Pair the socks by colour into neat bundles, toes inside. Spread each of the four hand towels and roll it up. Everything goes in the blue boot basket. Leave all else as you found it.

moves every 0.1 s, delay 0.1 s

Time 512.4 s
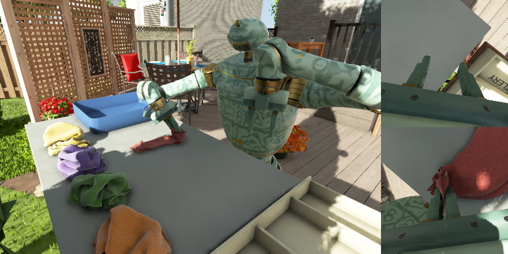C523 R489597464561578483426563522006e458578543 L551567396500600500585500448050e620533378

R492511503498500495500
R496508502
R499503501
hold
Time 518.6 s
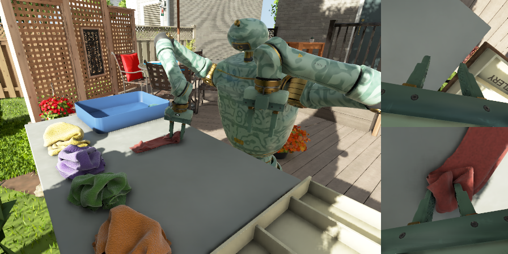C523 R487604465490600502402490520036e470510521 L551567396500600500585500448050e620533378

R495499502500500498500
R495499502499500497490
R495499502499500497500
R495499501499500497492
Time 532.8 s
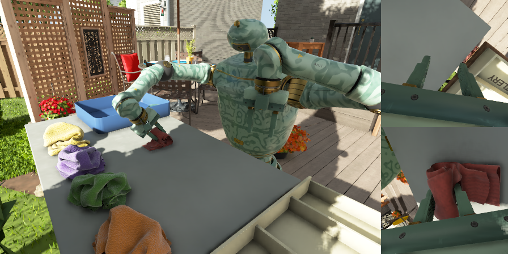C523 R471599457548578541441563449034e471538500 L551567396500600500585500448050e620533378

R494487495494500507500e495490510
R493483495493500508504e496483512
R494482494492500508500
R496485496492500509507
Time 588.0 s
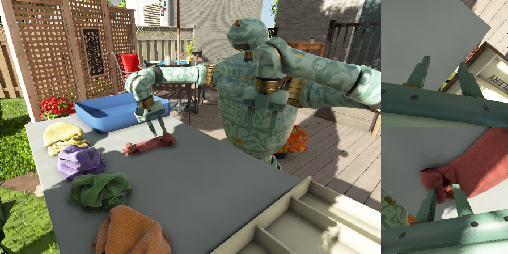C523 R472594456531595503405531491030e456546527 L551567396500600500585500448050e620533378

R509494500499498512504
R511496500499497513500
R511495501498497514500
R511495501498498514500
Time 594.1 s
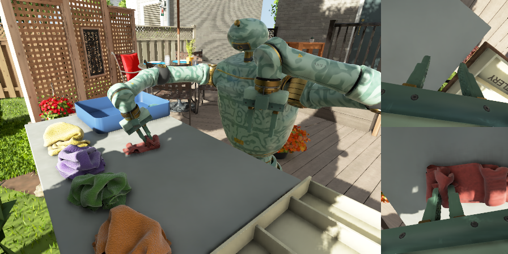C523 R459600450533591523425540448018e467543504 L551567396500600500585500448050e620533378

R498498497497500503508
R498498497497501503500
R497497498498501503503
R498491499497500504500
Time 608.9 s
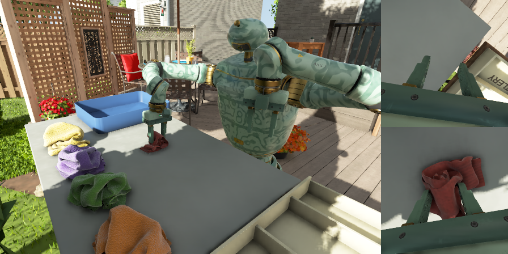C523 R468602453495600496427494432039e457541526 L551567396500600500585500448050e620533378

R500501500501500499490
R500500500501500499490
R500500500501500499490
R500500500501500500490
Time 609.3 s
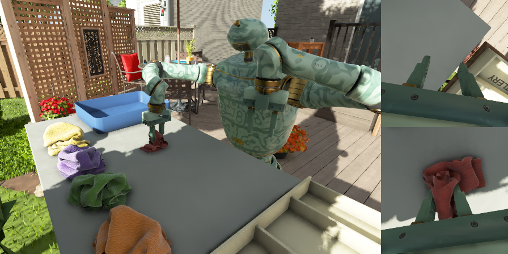C523 R468602453497600498427496432020e457541525 L551567396500600500585500448050e620533378

R500500501500500500495
hold
hold
hold
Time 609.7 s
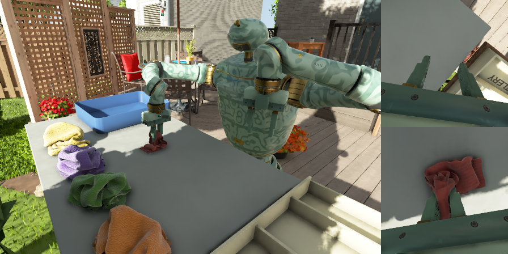C523 R468602453497600498427496432017e457541525 L551567396500600500585500448050e620533378

R498487500
R497475499500500499496
R497470499500500499490
R496471500
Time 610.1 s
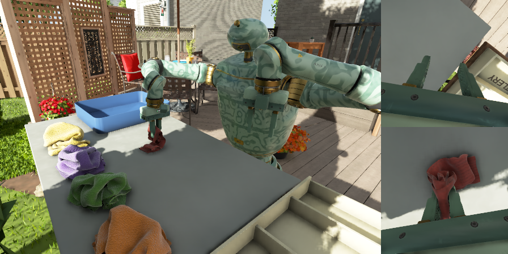C523 R467594453498600498427497432012e458536526 L551567396500600500585500448050e620533378

R497482501500501500504
hold
hold
hold
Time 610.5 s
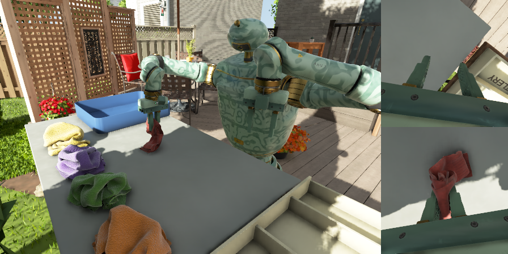C523 R466589453498600498426497433017e458534526 L551567396500600500585500448050e620533378

hold
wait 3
R501495500500500500496
R501491500500500500493
R500490500
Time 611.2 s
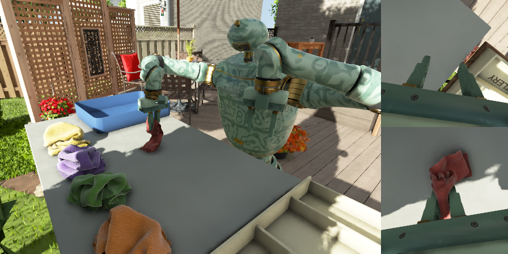C523 R466588453498600498426497433014e459533526 L551567396500600500585500448050e620533378

R499489501499500501500
R495483511499505502500
R491478522499511502500
R489476526498513503500
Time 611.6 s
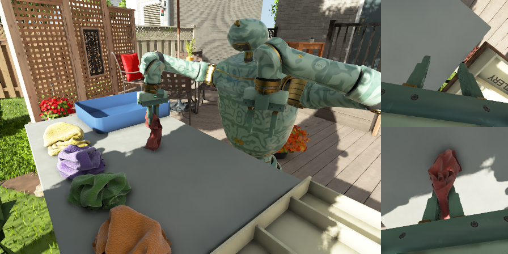C523 R464581457495600497421494439014e458529531 L551567396500600500585500448050e620533378

R488475527498514503500
R488475527499514503500
R489476527499513503500
R489476527499514503500
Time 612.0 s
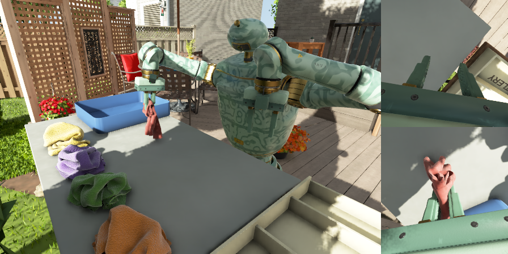C523 R458570469490599495411489457014e458524544 L551567396500600500585500448050e620533378

R488477528499514503500
R487484530500514502500
R485491533500514502500
R484496534500513502500
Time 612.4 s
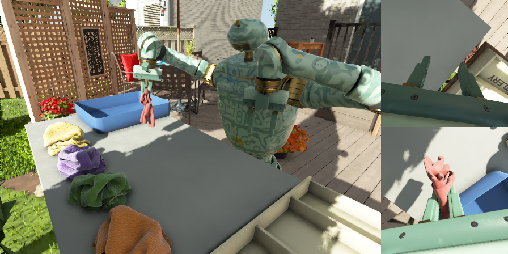C523 R452563482485599496404485477014e459521556 L551567396500600500585500448050e620533378

R485497535501514502500
R485496534501514502500
R485496534500514502500
R485496534500514502500
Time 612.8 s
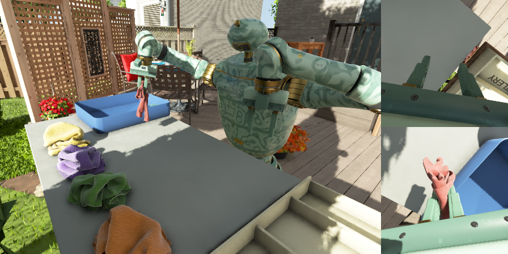C523 R445562497482598499402482497014e461523568 L551567396500600500585500448050e620533378

R485496534501513502500
R485496534501513502500
R485497535501514502500
R484502538500515501500
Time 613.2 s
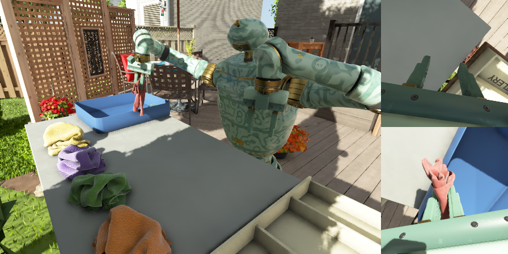C523 R438560512480598504404480517014e464525579 L551567396500600500585500448050e620533378

R483507540500516500500
R483509541500516499500
R483509541500516499500
R483510541501516499500
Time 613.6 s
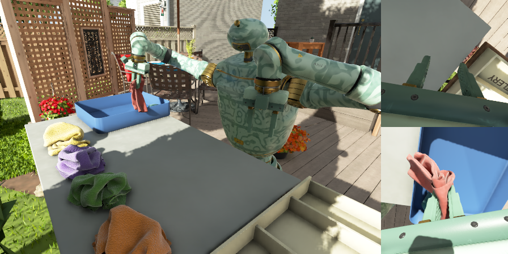C523 R431564530483598507410481540013e468531590 L551567396500600500585500448050e620533378

R482509541501516499500
R483509540500516499500
R484510540500516500500
R487510539500512499500
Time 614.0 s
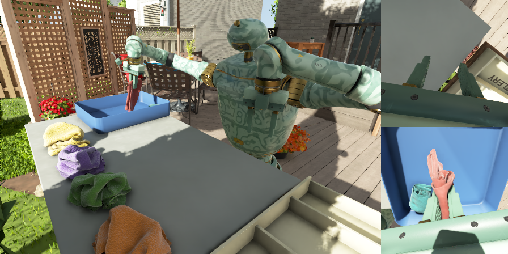C523 R423569548486599510422483561013e472538597 L551567396500600500585500448050e620533378

R491509538500508499500
R493509537499507499500
R494510536499507498500
R494509536499507498500
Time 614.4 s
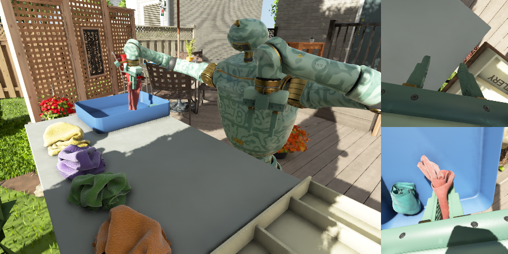C523 R420573564490599509430487570013e476545603 L551567396500600500585500448050e620533378

R493509537499507499500
R493509537499507499500
R494509533500507499500
R497505521500504499500
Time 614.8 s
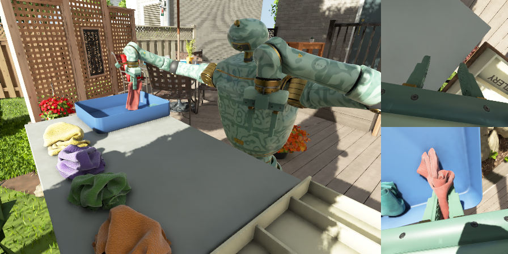C523 R416577579493599508437490577013e479550606 L551567396500600500585500448050e620533378

hold
R500499501
hold
hold
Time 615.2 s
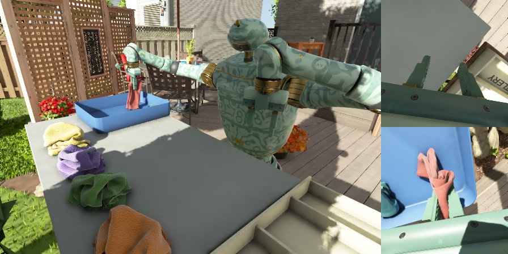C523 R416578581494599508438490578013e480550606 L551567396500600500585500448050e620533378

hold
hold
R503493500501501501500
R505487501502501502500
R505487501
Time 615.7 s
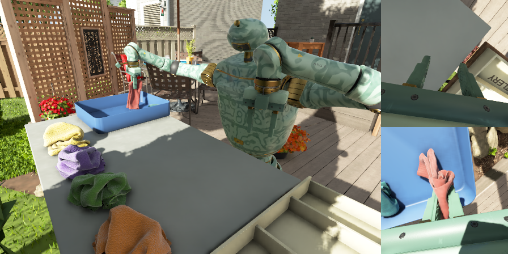C523 R417575581492599510438487578013e480550607 L551567396500600500585500448050e620533378

R504491501
R503493501501500500500
R504493500501500501500
R509499495499500500500
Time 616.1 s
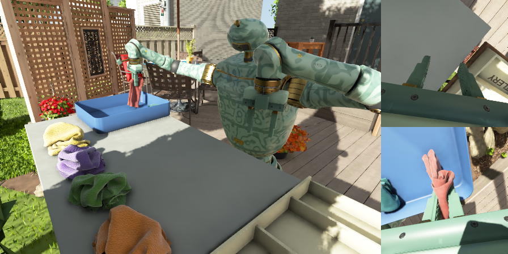C523 R419572581491599511438486577013e481548607 L551567396500600500585500448050e620533378

R515507490497501498500
R518512487496500496500
R518513486495500496500
R518514485495500497500
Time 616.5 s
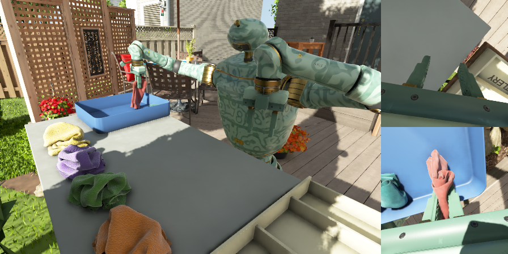C523 R426576576495600506438493578013e484550610 L551567396500600500585500448050e620533378

R517514484496500497500
R517515484497501497500
R516515485497500498500
R515515485496500497500
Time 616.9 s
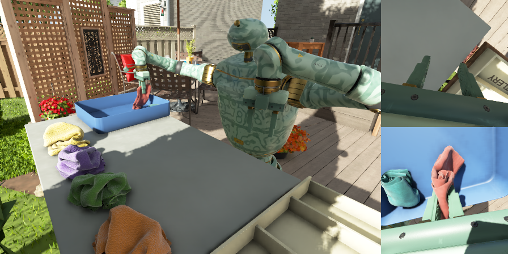C523 R433583569499600501438498578013e487551612 L551567396500600500585500448050e620533378

R515515484495500496500
R514516484494500496500
R514515484494500496500
R510509490496500497500
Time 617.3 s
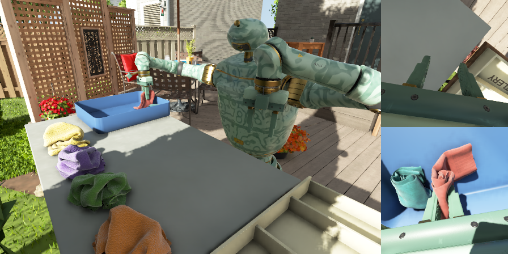C523 R439590562505600494438508578013e488553613 L551567396500600500585500448050e620533378

R503503497
hold
R500499500
hold
R500500501499500499500
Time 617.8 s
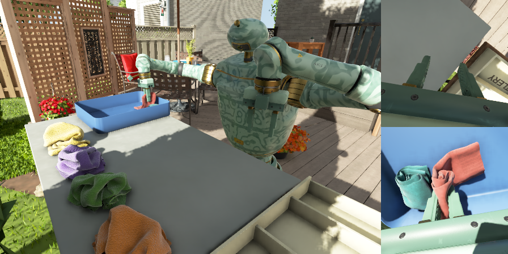C523 R440591561506599492438510578013e488553613 L551567396500600500585500448050e620533378

R496502503494499495500
R493504505489498492500
R491505506488497490500
R491505506488496490500
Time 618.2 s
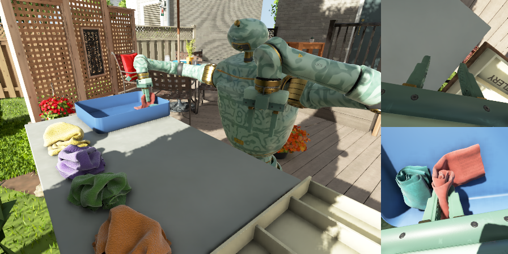C523 R438592562515597482438524574013e487553612 L551567396500600500585500448050e620533378

R492506505489497491500
R491506504489497491500
R491506504490497491500
R491506503491497491500
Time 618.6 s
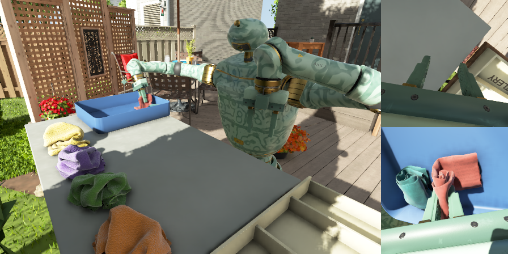C523 R434595564531589467439546565013e483552609 L551567396500600500585500448050e620533378

R493506502492498493500
R496506502493499494500
R497506502494499494500
R497505502494499494500
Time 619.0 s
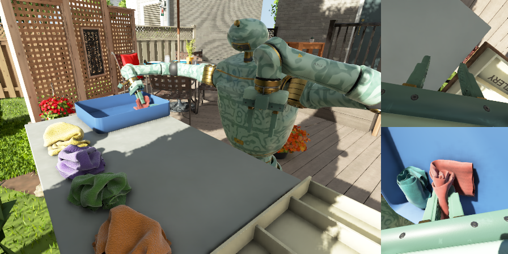C523 R431598565542580458443559557013e478551604 L551567396500600500585500448050e620533378

hold
hold
hold
hold
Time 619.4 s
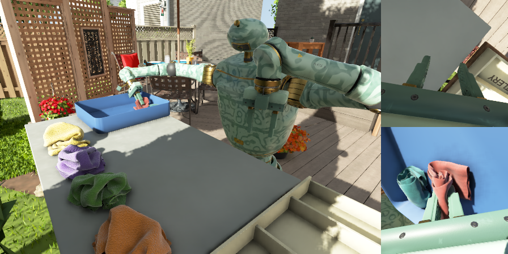C523 R430599565545577455445564554013e476551603 L551567396500600500585500448050e620533378

R500500500
R499500500499500499500
R497501500498499498500
R496500501498499499510
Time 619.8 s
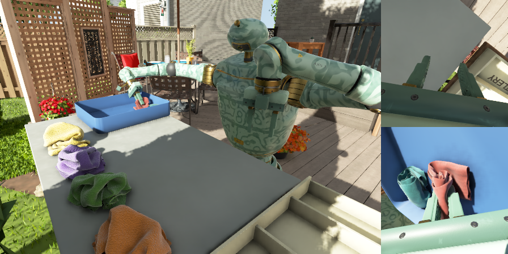C523 R429599565547576454446565553013e475551602 L551567396500600500585500448050e620533378

R497498502499500499506
R498497503500500500513
R498497503
R497497503500500500507
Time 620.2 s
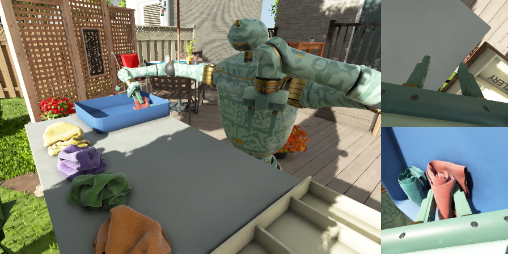C523 R428599566547575454446566552028e474551600 L551567396500600500585500448050e620533378

R497496503
R497496503500500500508
R497497504
R497493504501500501503
